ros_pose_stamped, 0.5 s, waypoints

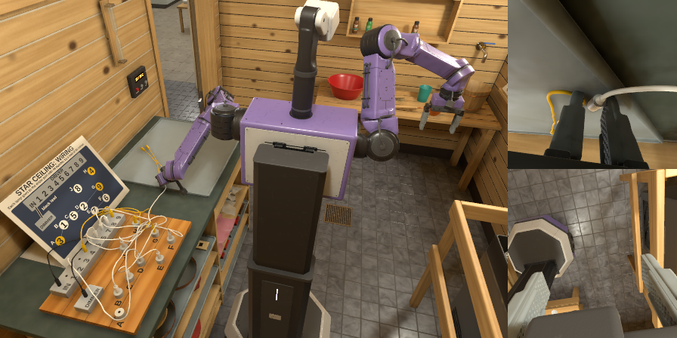R 348 -473 360, 0 0 -100, 0 -100 0, 94. L 169 582 26, 41 55 -73, -80 60 0, 20. Base. Camera -877 -84 1023, 76 19 -62, 24 -97 1
right_pose: {position: {x: 0.3484, y: -0.4732, z: 0.3602}, orientation: {x: -1.000, y: 0.000, z: 0.000, w: 0.000}}
right_gripper: {position: 0.0940}
left_pose: {position: {x: 0.1692, y: 0.5818, z: 0.0263}, orientation: {x: -0.415, y: 0.832, z: 0.166, w: 0.330}}
left_gripper: {position: 0.0196}
base: {forward: 0.0000, left: 0.0000, turn_left: 0.000}

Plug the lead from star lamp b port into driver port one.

right_pose: {position: {x: 0.3483, y: -0.4725, z: 0.3605}, orientation: {x: -1.000, y: 0.000, z: 0.000, w: 0.000}}
left_pose: {position: {x: 0.1694, y: 0.5818, z: 0.0253}, orientation: {x: -0.415, y: 0.832, z: 0.166, w: 0.328}}
left_gripper: {position: 0.0000}
base: {forward: -0.0002, left: 0.0000, turn_left: 0.000}
